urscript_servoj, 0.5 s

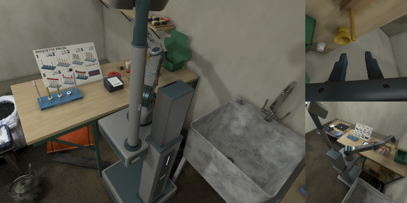R joints -123 -80 -108 39 -87 48 26, 731 -538 161, 52 -41 -75, 62 79 0, 32. Torso joints 551. Base. Camera -500 478 866, 54 -54 -65, -63 -77 11
servoj([-2.1493, -1.3990, -1.8781, 0.6876, -1.5150, 0.8325, 0.4467])
rq_move(181)
set_torso([0.551])
set_base([0.000, 0.000, 0.0000])

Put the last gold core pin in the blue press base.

servoj([-2.1616, -1.4172, -1.8789, 0.6513, -1.5174, 0.8210, 0.4294])
set_base([0.000, 0.000, 0.0003])
